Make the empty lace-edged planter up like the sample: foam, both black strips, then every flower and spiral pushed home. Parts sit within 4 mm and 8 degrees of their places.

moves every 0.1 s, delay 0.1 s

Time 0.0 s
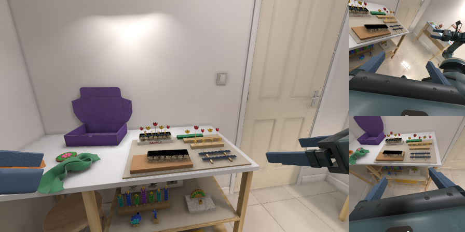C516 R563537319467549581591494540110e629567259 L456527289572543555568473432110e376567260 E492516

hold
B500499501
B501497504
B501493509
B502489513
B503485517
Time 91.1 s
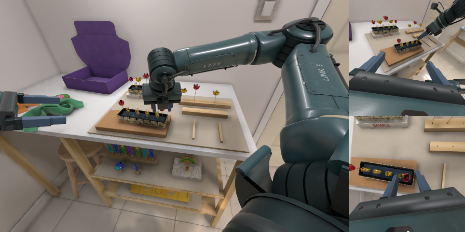C536 R489570358492587549599503512044e568513334 L422553330571539558563500423110e393576239 E465537

R505476513500494500500
R511481525500488500500e522504493
R518493538501481500500e530514492
R523502548501477500500e531521492
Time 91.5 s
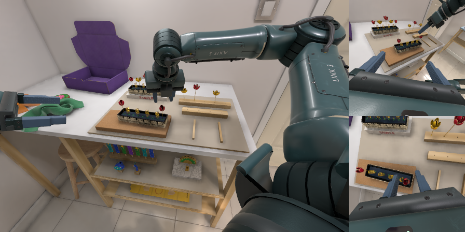C536 R491562362489587548598503518044e573513332 L422553330571539558563500423110e393576239 E465537

R524505550501476499500
R524505550501475499500
R524504550501474499500
R524506548501475500500
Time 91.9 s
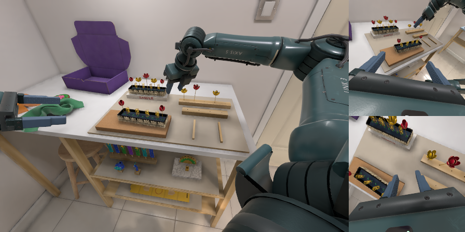C536 R502562384473587541585502553044e584522329 L422553330571539559563500423110e393576239 E465537

R521508542501477500500
R515514531501483499500
R509522518501491499500
R504524508
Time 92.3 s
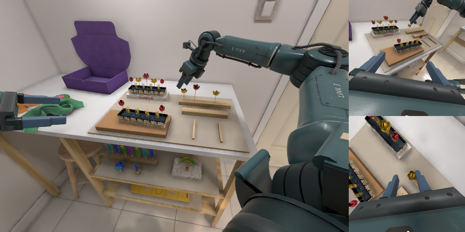C536 R510566401461587531564501577044e583526331 L422553330571539559564500423110e393576239 E465537

R502520502501500500500
R500513500
R500506499
hold
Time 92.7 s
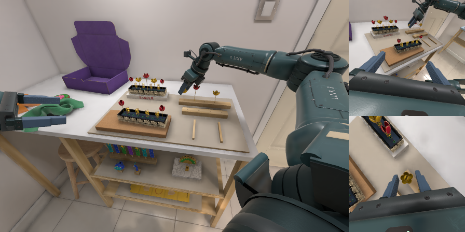C536 R512574404461587531562500578044e584529331 L422553330571539558563500423110e393576239 E465537

hold
hold
hold
R500500500500500500497
hold
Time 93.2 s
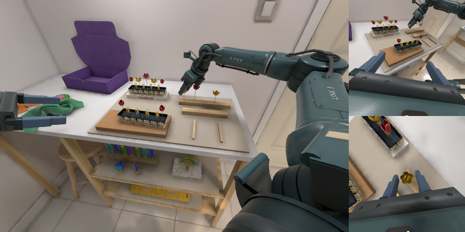C536 R512575403461587531562500578044e584529331 L422553330571539558563500423110e393576239 E465537

R500500500500500500497
hold
R500500500500500500497
hold
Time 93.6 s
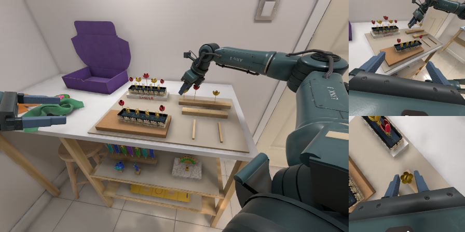C536 R512575403461587531562500578035e584529331 L422553330571539558563500423110e393576239 E465537

R500500500500500500497
hold
R500500500500500500497
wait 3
R500496500
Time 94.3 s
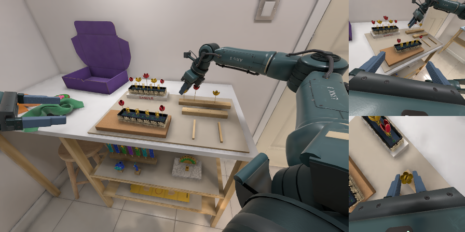C536 R512575403461587531562500578031e584529331 L422553330571539558563500423110e393576239 E465537

R500488500
R499478500e498489499
R496472499e496488500
R490472493
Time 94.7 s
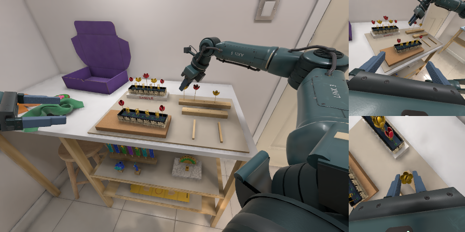C536 R511568403461586531562500578031e583527331 L422553330571539558563500423110e393576239 E465537

R481476486
R469480478500501500500
R459486471500502500500
R454490467500502500500e481484505
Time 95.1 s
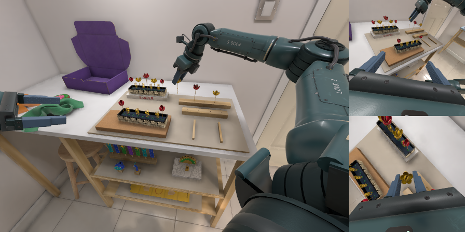C536 R501559396461586532563500577031e581523332 L422553330571539558563500423110e393576239 E465537

R452490466500502500500
R452490466500502500500
R452490465
R452490465500502500500
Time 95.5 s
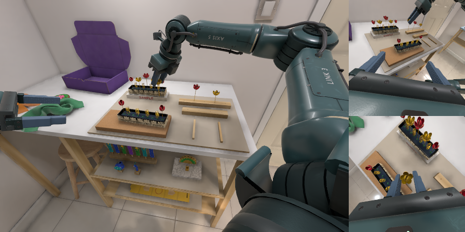C536 R481554382462586533566500576031e571516334 L422553330571539558563500423110e393576239 E465537

R454490467e465480502
R459495471499501500500e467482500
R468504477499501500500
R479514484
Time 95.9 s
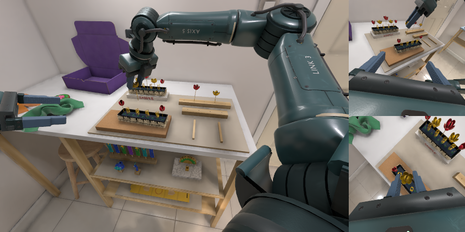C536 R462551369463587534567500574031e557508335 L423553331571539559563500423110e393576239 E465537

R489522492500500501500
R496524497
R500521499
R501514500
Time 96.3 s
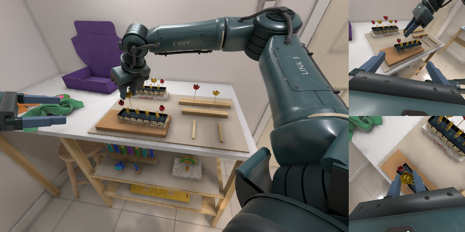C536 R458559365463587534568500574031e552509336 L422553330571539558563500423110e393576239 E465537

hold
hold
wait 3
R500503499
R500505498
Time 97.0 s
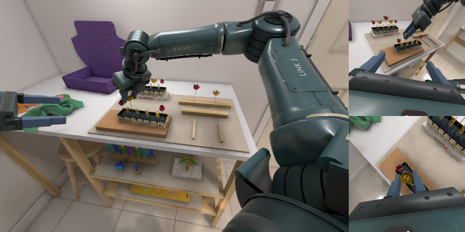C536 R458563366463587534567500574031e552511337 L422553330571539558563500423110e393576239 E465537

R500506498
R500506499
R500506500
R500506500
